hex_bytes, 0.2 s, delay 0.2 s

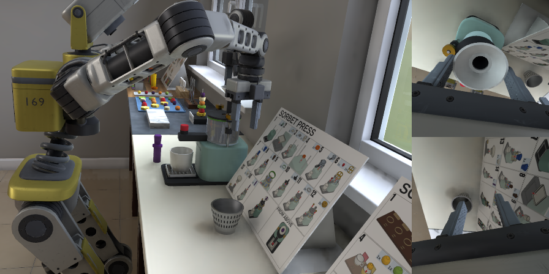R 122 256 941, 0 100 0, 86 0 52, 50. L 105 200 1165, 0 100 0, 38 0 -93, 84. Base. Camera 497, 2 30 95, 100 -8 0

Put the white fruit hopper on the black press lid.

8008008008008008008A87FE7FF8078008008001C1800800800
